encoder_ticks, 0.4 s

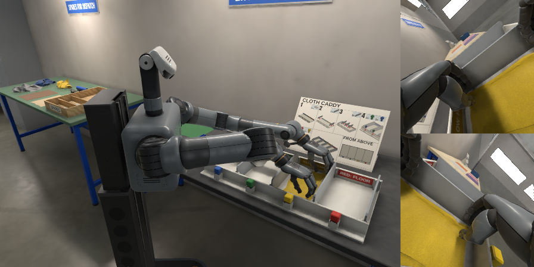R joints 99 25 -111 95 56 -88 137, 621 -9 56, 23 -18 -96, 76 -58 29, 24, tips 17 27 123, 25 67 124, 6 67 124, -14 68 121. L joints 49 44 -45 79 69 -38 -6, 745 139 57, 23 -19 -95, -74 60 -30, 24, tips 16 -26 124, 25 -67 125, 6 -67 125, -14 -67 121. Torso joints 602. Base. Camera 235 -869 728, -3 90 -43, 100 1 -4
3170,2327,785,3124,2682,1042,3603,24,17,27,123,25,67,124,6,67,124,-14,68,121,2608,2547,1539,2949,2829,1611,1980,24,16,-26,124,25,-67,125,6,-67,125,-14,-67,121,602,0,0,2048

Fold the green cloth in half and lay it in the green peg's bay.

3198,2380,845,3161,2734,1035,3551,24,17,26,123,25,67,124,6,67,124,-15,68,121,2657,2574,1546,2973,2847,1510,2016,24,16,-26,123,25,-67,124,6,-67,125,-14,-67,121,602,0,0,2048
